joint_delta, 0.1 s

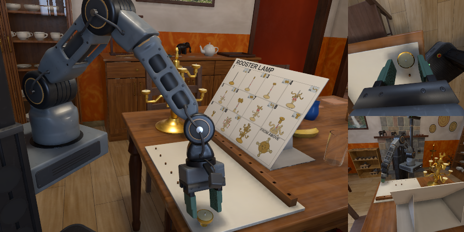R joints 87 42 99 -27 29 67, 48 -520 812, -21 -24 -95, -76 65 0, 52. Torso joints 454. Base. Camera -406 -669 1211, 83 44 -35, 48 -88 4

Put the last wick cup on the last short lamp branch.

R501519496486486514500 B500500500
